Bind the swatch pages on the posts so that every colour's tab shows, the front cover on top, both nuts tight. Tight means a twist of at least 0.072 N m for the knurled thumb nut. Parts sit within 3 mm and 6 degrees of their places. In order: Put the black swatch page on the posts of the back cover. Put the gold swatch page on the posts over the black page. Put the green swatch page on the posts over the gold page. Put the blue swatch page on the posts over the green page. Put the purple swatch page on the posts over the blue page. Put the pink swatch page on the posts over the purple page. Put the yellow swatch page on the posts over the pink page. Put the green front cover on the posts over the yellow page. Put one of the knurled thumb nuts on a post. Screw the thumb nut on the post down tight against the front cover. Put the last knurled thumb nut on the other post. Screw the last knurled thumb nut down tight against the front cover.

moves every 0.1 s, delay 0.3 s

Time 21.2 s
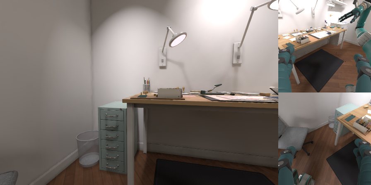C504 R551435307440559554568502573126t500425646i512574647m488574647e629462275 L440445294586519548549502413126t500575645i512426647m488426647e380504240 E473504

hold
R500499500 L500498500
R500495499e502494492 L500494499e498493497
R501489499e503488487 L500489499e497486494
R501483499e503482487 L501484499e498481493
R500480499e503479490 L501480500e499478494
R500477500e502475492 L500476500e499474496
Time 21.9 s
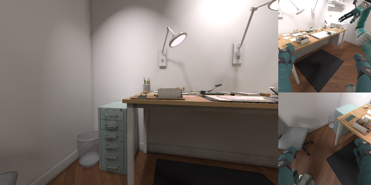C504 R551434307440559554568502573126t500425646i512574647m488574647e629462274 L440444293586519548549502413126t500575645i512426647m488426647e380503239 E473504

R500475500501500500500e502475493 L499475500501500500500e499473497
R500476500e501476494 L500476500e499475497
R500480500e502479495 L500480500e500479497
R500480500e502480495 L500480500e500479497
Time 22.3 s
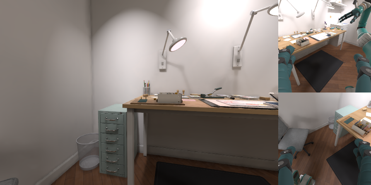C504 R550434306440559555569502573126t500425646i512574647m488574647e628462269 L439443294586519547548502412126t500575645i512426647m488426647e377503239 E473504

R500481500e502480495 L500481500e500479497
R500481499e502481495 L500482499e501480497
R500482499e502481495 L500482499e501480497
R500482500e502481495 L500481500e501479497
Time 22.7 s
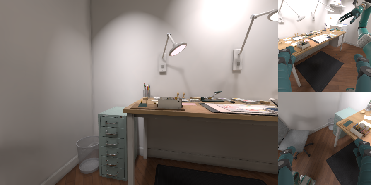C504 R549431306440558555568501573126t500425646i512574647m488574647e628457266 L438440293586518548548502412126t500575645i512426647m488426647e376498236 E473504

R500481500e502480494 L500481500e501479497
R500480500500500501500e502480494 L500481500e501479496
R500480499e502480494 L500480500e501478496
R501480499e502478494 L501479499501500501500e502477496
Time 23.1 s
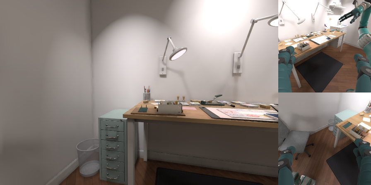C504 R552434304441558556569501573126t500425646i512574647m488574647e630460262 L440443292586518547547503412126t500575645i512426647m488426647e378502235 E473504

R501480499e503477493 L501479499e502477495
R500480500501500500500e503476491 L500479500e503477494
R500479500e504475490 L500478500e503476494
R500478499e504474490 L500478500e503476493
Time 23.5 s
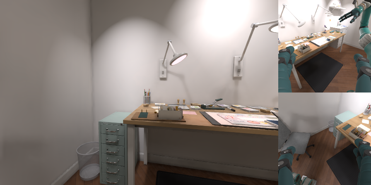C504 R553434303440558555569502573126t500425646i512574647m488574647e632460260 L441444292586519547547504412126t500575645i512426647m488426647e379501233 E473504

R500478499e504473490 L500479500e504476492
R500479500e505472488 L500480500e505476491
R500481501e505471485 L500481500e506476490
R500485501e506472483 L499485501e507479488
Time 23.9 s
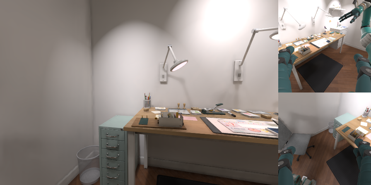C504 R553431301440557556569501573126t500425646i512574647m488574647e634454253 L441440290586519547547504412126t500575645i512426647m488426647e381495227 E473504

R499491502499500500500e506475484 L499492502499499499500e507484487
R499496503499500499500e503481488 L499498503e504491491
R499501503499500499500e500491494 L498503503498500500500
hold
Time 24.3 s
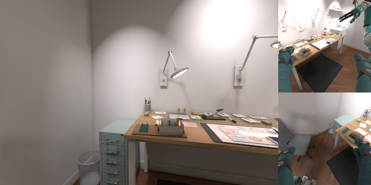C504 R555441296440558555569501573126t500425646i512574647m488574647e640459241 L444451284586518547548503412126t500575645i512426647m488426647e387503217 E473504

hold
L501497499501500500500
hold
R500499500
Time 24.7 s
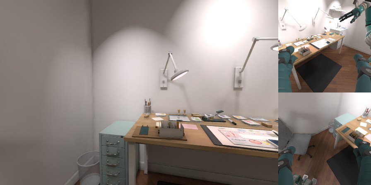C505 R550443298440559554568502573126t500425646i512574647m488574647e635458240 L439453286586519547548501412126t500575645i512426647m488426647e383505216 E473504

R499500501499501500500
R497502504498502499500
R495504508498503498500
R492507511497504498500
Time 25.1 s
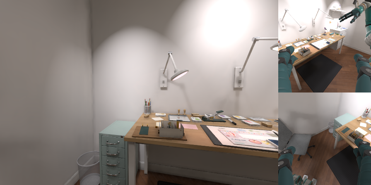C505 R550443298440559555569502573126t500425646i512574647m488574647e635458240 L439453286586519547548501412126t500575645i512426647m488426647e383505216 E473504

R490510514495506498500
R487513518494507497500
R485517520494508497500
R482520522494509498500
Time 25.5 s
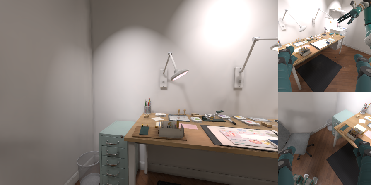C505 R548446302445563555572503569126t500425646i512574647m488574647e634454243 L439453286586519547548502412126t500575645i512426647m488426647e383505216 E473504

R480524523493510498500
R477528523493510499500
R475532523493510501500
R473537522492510502500
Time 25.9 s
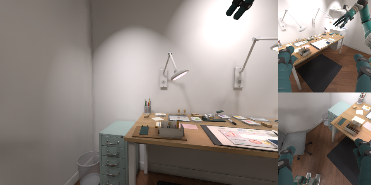C505 R541454311455571554581507559126t500425646i512574647m488574647e630448254 L439453286586519547548502412126t500575645i512426647m488426647e383504216 E473504

R471541519492511504500
R469543516492512506500e478515544
R468546513491512508500e479524543
R469549509489512510500e479533540
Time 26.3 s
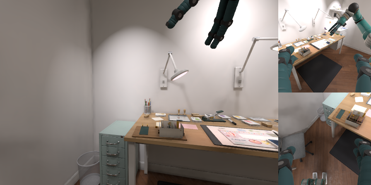C505 R530469321462577551588514544126t500425646i512574647m488574647e623446273 L439453286586519547548502412126t500575645i512426647m488426647e383504216 E473504

R470548504489513513500e481539534 Le500500499
R470550500487515515500e481546529
R472548496486516516500e482552523
R474546493485517517500e485555516
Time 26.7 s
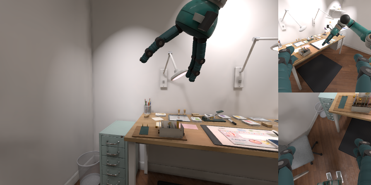C504 R522489330461579546592531524126t500425646i512574647m488574647e620455295 L446452289586519547548502412126t500575645i512426647m488426647e390504220 E473504

R477543492485518517500e487556509
R480539490485519518500e490556501
R484535489484519517500e493555494
R488532490484519517500e494553488
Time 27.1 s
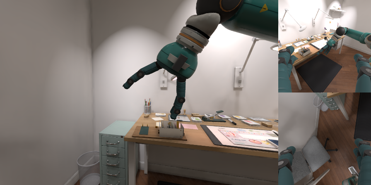C505 R502513323451578539581557488126t500425646i512574647m488574647e604484302 L439453286586519547548501412126t500575645i512426647m488426647e383504216 E473504

R491528491485519516500e496550484
R493524491486519515500e496544482
R495521492486518513500e497539480
R498518494487516512500e498534480
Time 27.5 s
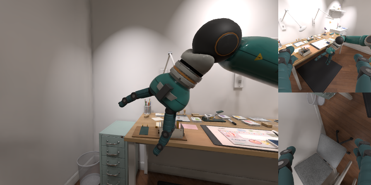C505 R497526320443574536560567457126t500425646i512574647m488574647e602502300 L439453286586519547548502412126t500575645i512426647m488426647e383504216 E473504

R499515495490515510500e499529481
R500513496491513508500e498524483
R501508498493510506500
R501508498495507504500
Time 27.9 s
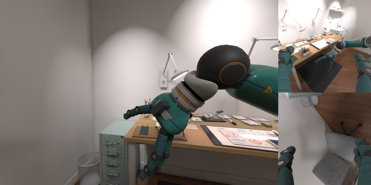C505 R495535317439570537533565431126t500425646i512574647m488574647e601519291 L439453286586519547548502412126t500575645i512426647m488426647e383504216 E473504

L500500500
R500501499499501501500
hold
R500500500
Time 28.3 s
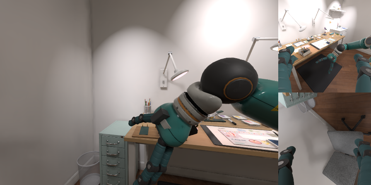C505 R495538316438568539517560422126t500425646i512574647m488574647e600528285 L439453286586519547548502412126t500575645i512426647m488426647e383504216 E473504

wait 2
B504498496
B513493489
B523487480
B533482471
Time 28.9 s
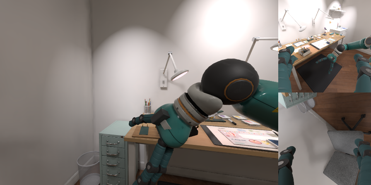C505 R496538316438568539517560422126t500425646i512574647m488574647e601528285 L439453286586519547547502412126t500575645i512426647m488426647e383504217 E473504

B541478464
B547474458
B552470454
B555468450
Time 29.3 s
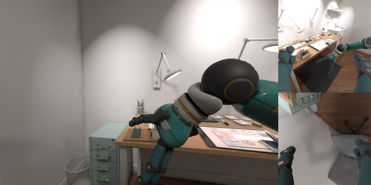C504 R500537321439568540516560422126t500425646i512574647m488574647e603526288 L444451292587519546547502412126t500575645i512426647m488426647e387503219 E473504

B557467449
B557467448
B555468450
B551470453
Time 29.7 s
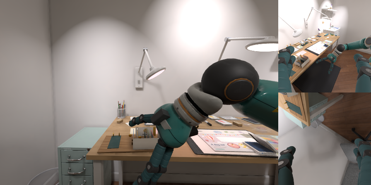C504 R499541324439568540516560421126t500425646i512574647m488574647e602530290 L442455295587519546546502411126t500575645i512426647m488426647e385506220 E473504

B547473458
B540478464
B533482471
B524487479
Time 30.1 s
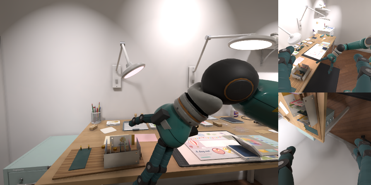C504 R500538323439568540515560421126t500425646i512574647m488574647e603528288 L443453295587519545545501411126t500575645i512426647m488426647e385504222 E473504

B514493487
B506498494
B507504496
B515511493
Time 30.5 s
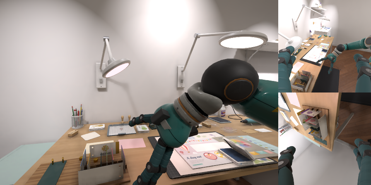C504 R501539322439568540516560421126t500425646i512574647m488574647e605528289 L444453293587519546546501411126t500575645i512426647m488426647e387504223 E473504

B527518488
B538524483
B545528480
B550531477
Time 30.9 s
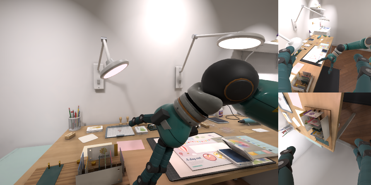C504 R496541321438568540516560422126t500425646i512574647m488574647e601530289 L440455291587519546547502412126t500575645i512426647m488426647e384507222 E473504

B552532476
B552532476
B550531477
B545529479
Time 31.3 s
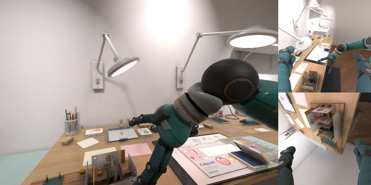C504 R499537325439568540516560421126t500425646i512574647m488574647e603526293 L442451296587519546546502411126t500575645i512426647m488426647e385503228 E473504

B539525481
B532520485
B522514489
B511507494
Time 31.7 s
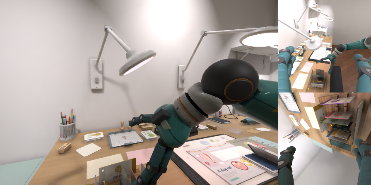C504 R496538323439568540515560421126t500425646i512574647m488574647e602527289 L438452294587519545546501411126t500575645i512426647m488426647e383504224 E473504

hold
hold
hold
hold
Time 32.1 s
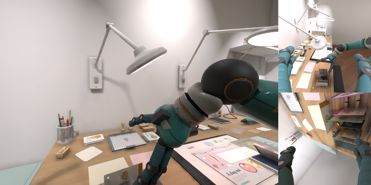C505 R499539321439568539516560421126t500425646i512574647m488574647e604528289 L443454292587519546547501412126t500575645i512426647m488426647e387505223 E473504

hold
hold
hold
E502502
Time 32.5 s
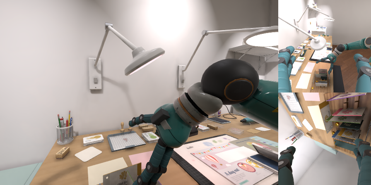C504 R499538318438568539517560422126t500425646i512574647m488574647e603528287 L442452288586519547548502412126t500575645i512426647m488426647e386504219 E473504

E516519
E541548
E568580
E585600
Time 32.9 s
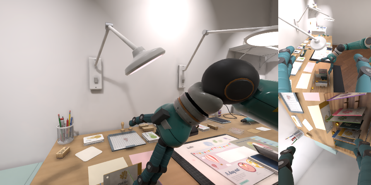C504 R499538318438568539517560422126t500425646i512574647m488574647e604528287 L442452288586519547548502412126t500575645i512426647m488426647e386504219 E473504

E584599
E565576
hold
hold
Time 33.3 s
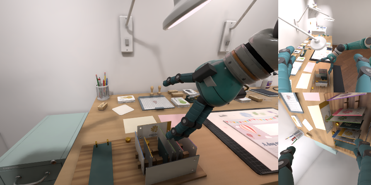C520 R518535319448568552499560420126t500425646i512574647m488574647e613525266 L456450303595519527527502404126t500575645i512426647m488426647e386501248 E489523

hold
hold
hold
hold
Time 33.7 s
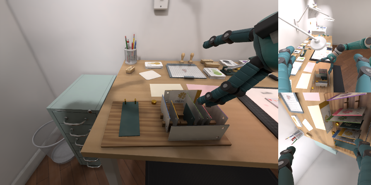C535 R539524310461568562481560422126t500425646i512574647m488574647e620514236 L475439308598519504504502400126t500575645i512426647m488426647e395490270 E499535

hold
R504506495494498499500t500507500i500493500m500493500 L504513502498498502500t500492500i500508500m500508500
R508513491488497498500t500512500i500488500m500488500 L509527504495496505500t500488500i500512500m500512500
R511515490486496497500t500511500i500489500m500489500 L513539506492494507500t500489500i500512500m500512500
R511515489485496497500t500509499i500490499m500490499 L515547507491492509500t500491500i500511500m500511500
R511515489485496497500t500507500i500489500m500489500 L516553507490491510500t500493500i500511500m500511500
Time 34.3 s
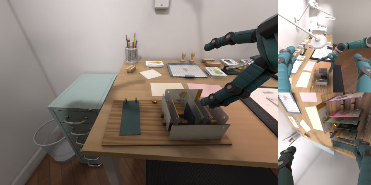C535 R541526308461572557482555419124t500429646i512570647m488570647e620513236 L477442309598521505506500400124t500571646i512430647m488430647e395491270 E499535

R511514489486496498500t500506500i500489500m500489500 L517553508490491509500t500494500i500511500m500511500
R511513488486495498500t500506500i500488500m500488500 L517553508490491509500t500494500i500511500m500511500
R511513488486495497500t500506500i500489500m500489500 L517552508491490509500t500494500i500511500m500511500
R511513488486496497500t500507500i500489500m500489500 L517553508491489509500t500493500i500510500m500510500
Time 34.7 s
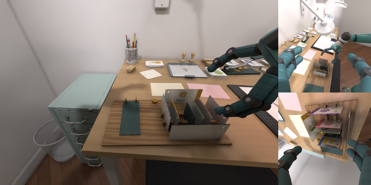C535 R546534303462585536490535407095t500442646i512554647m488554647e624507237 L484466313592536514520486403095t500558646i512446647m488446647e393497266 E499535

R511513489486497497500t500508500i500488500m500488500 L517553508491489509500t500492500i500504500m500504500e509513499
R508512492488497498500t500509500i500488500m500488500 L517553508491489509500t500491500i500504500m500504500
R505511495491497498500t500509500i500488500m500488500 L517552508491489509500t500491500
R502511497492497498500t500509500i500488500m500488500 L517552508492489508500t500501500i500503500m500503500
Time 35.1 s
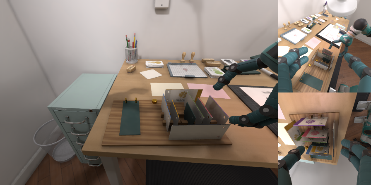C535 R550539298463591517497517402078t500448646i512543647m488543647e625505238 L491487316585549521535477409078t500552646i512457647m488457647e393500264 E499535

R501510498492498498500t500509500i500488500m500488500 L517550507492489508500t500501500i500501500m500501500
R500506499t500511500i500487500m500487500 L514543506493490507500t500500499
Rt500512500i500487500m500487500 L510531505496493505500t500494499i500503499m500503499
R500500499500500500500t500512500i500494500m500494500 L505518502498496503500t500498500i500500499m500500499
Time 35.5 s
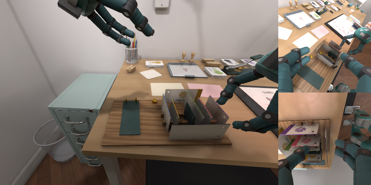C535 R552544295466594502501503400053t500459646i512529647m488529647e624504241 L498510320574562527552471420069t500545646i512459647m488459647e399506265 E499535

Rt500513500i500495500m500495500 L502506501t500498500i500501500m500501500
R500500500t500513500 Lt500499500i500498500m500498500
Rt500502499i500496499m500496499
Rt500503498i500495498m500495498 Li500499500m500499500
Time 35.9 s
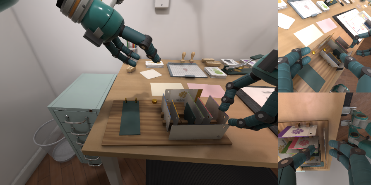C535 R552545295466594500502500400028t500472646i512517647m488517647e623505242 L501522322568568529561470427065t500543646i512461646m488461646e404510265 E499535

R500501500t500502499i500499499m500499499
R498506501500499500500t500507499i500498499m500498499
R496512501
R496514501i500498500m500498500
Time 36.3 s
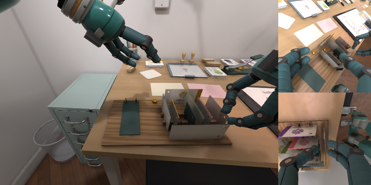C535 R552545295466594500502500400015t500480645i512512646m488512646e623505242 L502522322567568529561471427065t500542645i512460646m488460646e405510265 E499535

R497514500t500500501i500499501m500499501
R497513499t500502501i500498501m500498501
R497512499i500497501m500497501
R499508500t500504500i500496500m500496500
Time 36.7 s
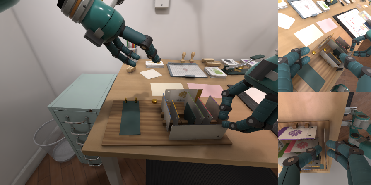C535 R551549295466594499503500400009t500485644i512512646m488512646e622506242 L502522322567568529561471427065t500542645i512460646m488460646e405510265 E499535

R500503500t500504500i500495500m500495500
Rt500504500i500495500m500495500
Rt500504500i500496500m500496500
Rt500501500i500499500m500499500
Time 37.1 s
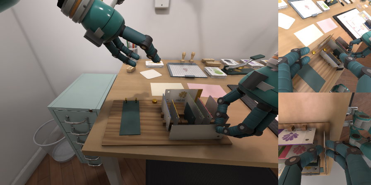C535 R550554295466594499502500400004t500488645i512509647m488509647e621509241 L502522322567568529561471427065t500542645i512460646m488460646e405510265 E499535

Rt500504498i500497498m500497498
R500498500
R500488500500499500500t500505498i500496498m500496498
R499476500502496500500
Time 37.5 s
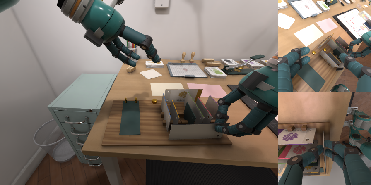C535 R550554295466594499502500400000t500490646i512506647m488506647e621509241 L502522322567568529561471427065t500542645i512460646m488460646e405510265 E499535

R495465497508486501500
R490459494515475501500m500496499
R484466498522469502500
R479477507528467503500
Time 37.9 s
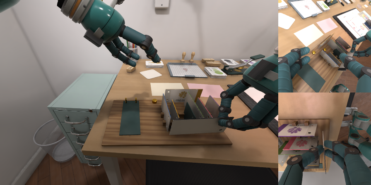C535 R549546295466594500508503400000t500490645i512506646m488506646e622506243 L502522322567568529561471427065t500542645i512460646m488460646e405510265 E499535

R477487519531467502500
R477493530532469501500 L501501500
R476498540534471501500 L506506503
R477502545535472500500 L512512506
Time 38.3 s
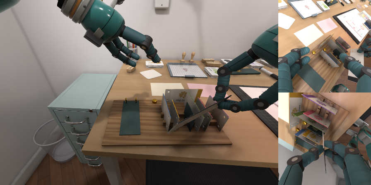C535 R541533298459589520554541427000t500490645i512506646m488506647e624502245 L502522322567568529561471427065t500542645i512460646m488460646e405510265 E499535

R478502547535474498500 L515515507
R479501546534476498500 L516516506e516509501
R483500537529480498500 L515515506
R488499525523485499500 L514514506
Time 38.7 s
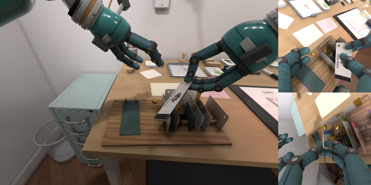C535 R531532314448576539574563476000t500490645i512506646m488506647e621505246 L505525324567568529561470427065t500542645i512460646m488460646e407511266 E499535

R494499513513492500500 L509509504
hold
hold
hold
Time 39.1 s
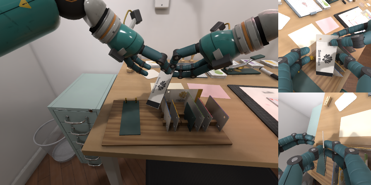C535 R524532328437559550576562521000t500490645i512506646m488506647e617507249 L511531326567568529561470427065t500542645i512460646m488460646e413514267 E499535

R500500500
L501501501500500499500
L505505504501501497500
L509509507502502495500
L510510506502502496500
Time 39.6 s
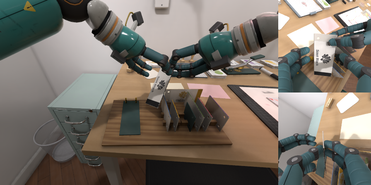C535 R524532329437559551575562522000t500490645i512506646m488506647e617508249 L512532326567568529561471427065t500542645i512460646m488460646e414514267 E499535

L509509504501501499500
L506506502
L504503501t500496500i500504500m500504500
L502502500t500495500i500505500m500505500
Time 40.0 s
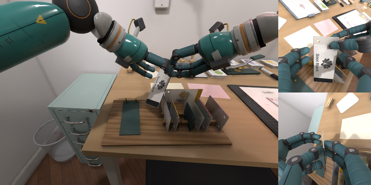C535 R524532329437559551575562522000t500490645i512506646m488506647e617508249 L515535329572563529558469425065t500542645i512460646m488460646e417516266 E499535

L501501500t500495500i500505500m500505500
Lt500495500i500505500m500505500
Ri500497500m500495498 Lt500499500i500505500m500505500
Li500505500m500500501
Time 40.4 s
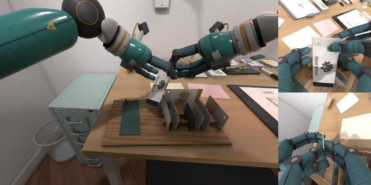C535 R524532329437559551575562522000t500490645i512506646m488506647e617508249 L517537329571564529558469425060t500539645i512462646m488462646e418516266 E499535

Lt500497500i500501500m500501500
Rt500504499i500498499m500496498 Lt500494499i500502499m500502499
Rt500501499i500499499m500499499 Lm500503499
Rt500499500i500501500m500501500
